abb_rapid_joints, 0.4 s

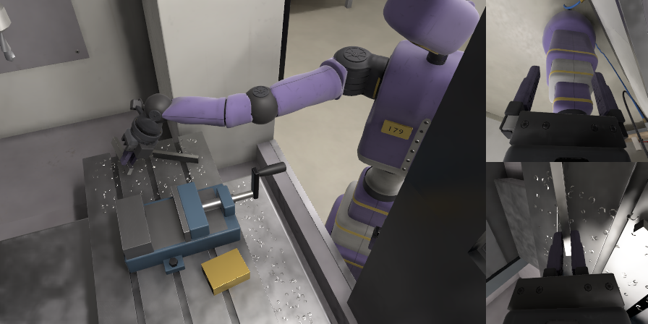R joints 91 31 90 39 -76 -57 52, 392 -591 496, 31 -45 -84, -73 45 -51, 10. L joints 30 21 -49 118 36 -116 61, 273 50 362, 0 0 -100, 0 -100 0, 68. Torso joints 352. Camera 861 -52 1210, -61 -29 -74, -44 90 0
T_ROB_R: MoveAbsJ [91.2,31.3,89.8,38.9,-76.3,-56.8,51.8], vmax, fine, tool0;
T_ROB_R: g_MoveTo 9.5;
T_ROB_L: MoveAbsJ [30.2,20.6,-49.4,118.3,35.9,-115.5,61.4], vmax, fine, tool0;
T_ROB_L: g_MoveTo 68.0;
Set_torso [352.4];

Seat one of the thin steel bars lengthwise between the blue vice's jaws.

T_ROB_R: MoveAbsJ [98.4,23.4,89.7,51.3,-75.4,-60.3,18.7], vmax, fine, tool0;
T_ROB_R: g_MoveTo 0.5;
T_ROB_L: MoveAbsJ [30.2,20.6,-49.4,118.3,35.9,-115.5,61.5], vmax, fine, tool0;
